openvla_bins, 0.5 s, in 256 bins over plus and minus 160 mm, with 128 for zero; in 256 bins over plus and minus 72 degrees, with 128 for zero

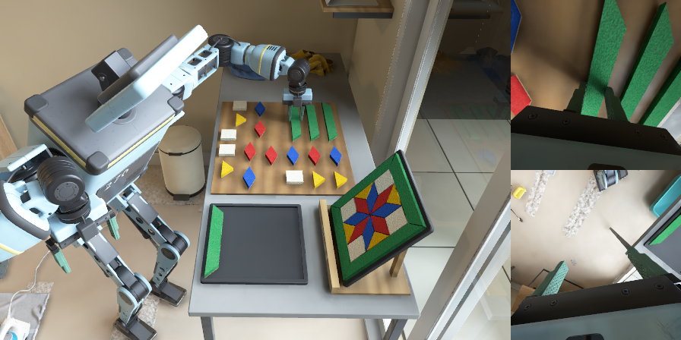R -360 174 909, 0 74 67, 67 -50 55, 110. L 160 -212 1670, 0 74 67, 100 0 -1, 34. Base. Camera 988, 0 -74 -67

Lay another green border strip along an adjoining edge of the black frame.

128 128 128 128 128 128 255 127 119 117 128 129 129 65 128 128 128
